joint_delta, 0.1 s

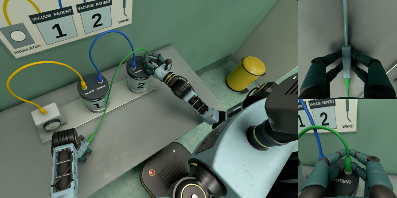R joints 0 -3 -30 122 -46 -43 126, 552 -78 221, 100 1 -1, 1 -100 -3, 2, tips 18 -8 131, 19 10 131, -19 14 131, -19 -11 130. L joints 84 75 -102 99 85 -72 -136, 441 395 15, 0 0 -100, 95 32 0, 12, tips 18 12 129, 19 -16 130, -19 -15 130, -19 13 130. Torso joints 641. Base. Camera 199 343 831, 27 -40 -88, -67 -73 13

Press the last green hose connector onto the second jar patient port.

R506497499502509488491498t500542462i500449439m500448441r500549441 L500500500499501499499488t500462470i500551446m500551444r500450445
